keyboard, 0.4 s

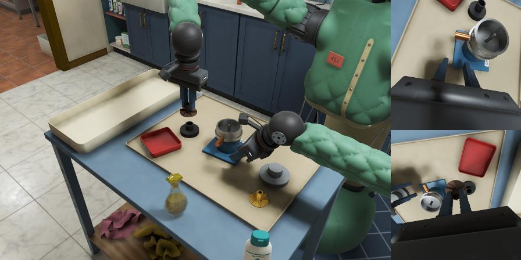R -26 541 832, 0 100 0, -83 0 55, 16. L 123 649 730, -48 77 43, 61 -7 79, 36. Camera 715, -1 61 79, 100 1 0

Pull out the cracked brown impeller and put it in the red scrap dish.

R> a70 f60 w7 x16 L> d9 r7 s26 k1 q13 l9
